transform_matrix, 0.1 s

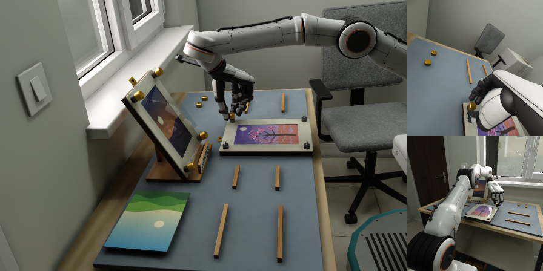R 712 -109 69, 1 2 -100, -63 -78 -2, 26, tips 21 43 176, 34 90 178, 9 91 178, -14 58 88, -31 56 79. Base. Camera 647 1109 632, 12 -88 -47, -99 -8 -10
matrix: 0.777 -0.629 0.014 0.712 -0.629 -0.777 0.017 -0.109 0.000 -0.022 -1.000 0.069; gripper: 0.026; thumb: 0.021 0.043 0.176; index: 0.034 0.090 0.178; middle: 0.009 0.091 0.178; ring: -0.014 0.058 0.088; little: -0.031 0.056 0.079
base: 0.000 0.000 0.000

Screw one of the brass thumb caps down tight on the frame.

matrix: 0.895 -0.446 0.009 0.711 -0.446 -0.895 0.019 -0.108 0.000 -0.021 -1.000 0.071; index: 0.034 0.090 0.179; ring: -0.014 0.056 0.091; little: -0.030 0.054 0.083
